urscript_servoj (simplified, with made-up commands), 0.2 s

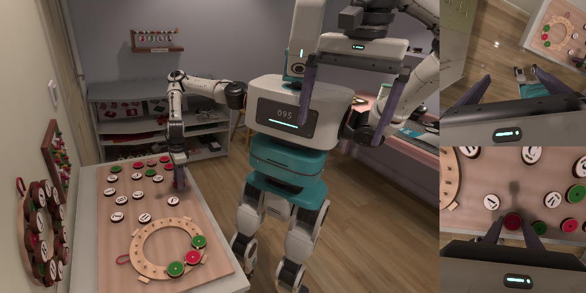R joints 68 93 -93 134 72 -71 77, 269 -370 57, 0 0 -100, -55 -84 0, 52. L joints 160 24 -130 74 -32 108 -144, 395 195 536, 0 0 -100, 0 -100 0, 128. Torso joints 395. Base. Camera 905 262 745, -72 -49 -49, -57 82 4
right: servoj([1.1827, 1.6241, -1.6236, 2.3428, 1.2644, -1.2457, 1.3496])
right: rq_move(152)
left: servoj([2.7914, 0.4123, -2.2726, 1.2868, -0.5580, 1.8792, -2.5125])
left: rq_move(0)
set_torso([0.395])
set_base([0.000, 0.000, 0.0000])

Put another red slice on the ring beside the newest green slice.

right: servoj([1.2324, 1.5289, -1.5527, 2.3124, 1.3373, -1.3468, 1.4516])
right: rq_move(172)
left: servoj([2.7897, 0.4111, -2.2727, 1.2846, -0.5582, 1.8793, -2.5134])
